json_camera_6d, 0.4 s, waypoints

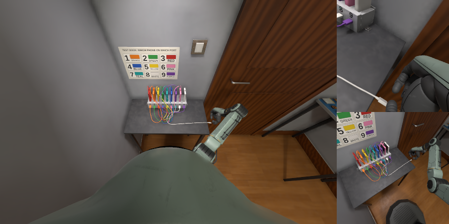R 351 69 897, -17 71 68, -2 -70 72, 8, tips 22 37 129, 24 76 131, 8 53 89, -13 48 80. Base. Camera 1573, 0 -58 -82
{"arm": {"position": [0.351, 0.069, 0.897], "rotation": [-0.985, -0.110, -0.135, -0.021, -0.696, 0.718], "gripper": 0.008, "thumb": [0.022, 0.037, 0.129], "index": [0.024, 0.076, 0.131], "middle": [0.008, 0.053, 0.089], "ring": [-0.013, 0.048, 0.080]}, "base": [0.000, 0.000, 0.000]}

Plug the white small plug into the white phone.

{"arm": {"position": [0.339, 0.063, 0.899], "rotation": [-0.975, -0.153, -0.163, -0.114, -0.288, 0.951], "gripper": 0.008, "thumb": [0.023, 0.037, 0.129], "index": [0.024, 0.076, 0.131], "middle": [0.008, 0.052, 0.089], "ring": [-0.013, 0.049, 0.079]}, "base": [0.000, 0.000, 0.000]}
